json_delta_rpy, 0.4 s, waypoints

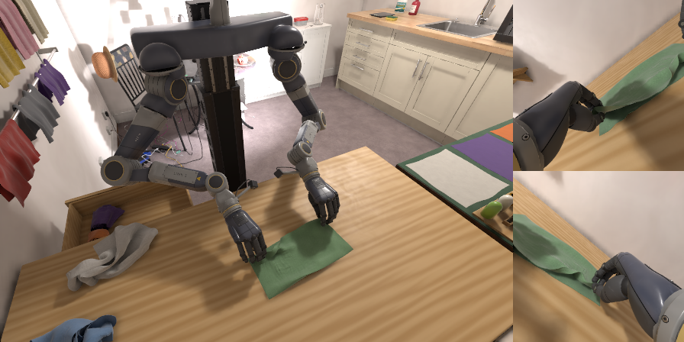R 548 -109 808, 49 8 -87, 85 15 50, 0, tips 16 43 122, 21 56 125, 4 54 124, -13 52 122, -28 53 109. L 527 125 807, 50 -2 -87, -87 3 -50, 0, tips 15 -43 123, 21 -55 125, 4 -54 124, -13 -50 122, -27 -52 109. Base. Camera 872 -241 1449, -69 28 -67, 40 92 -3

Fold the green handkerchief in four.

{"right": {"position": {"x": -0.4, "y": -1.5, "z": -1.5}, "thumb": {"thumb_x": 0.4, "thumb_y": 5.5, "thumb_z": -2.0}, "index": {"index_x": -0.9, "index_y": -4.7, "index_z": -2.2}, "middle": {"middle_x": 0.1, "middle_y": -0.1, "middle_z": -0.4}, "ring": {"ring_x": 0.0, "ring_y": 0.7, "ring_z": 0.0}, "little": {"little_x": 0.1, "little_y": 0.0, "little_z": 0.0}}, "left": {"position": {"x": -1.0, "y": 1.8, "z": -1.0}, "rotation": {"roll": 0.0, "pitch": -0.1, "yaw": -0.2}, "thumb": {"thumb_x": 1.4, "thumb_y": -6.3, "thumb_z": -2.7}, "index": {"index_x": -0.1, "index_y": 5.4, "index_z": -1.9}, "middle": {"middle_x": 0.1, "middle_y": 0.2, "middle_z": -0.5}, "ring": {"ring_x": 0.0, "ring_y": 0.1, "ring_z": 0.0}, "little": {"little_x": 0.1, "little_y": 0.0, "little_z": 0.0}}}
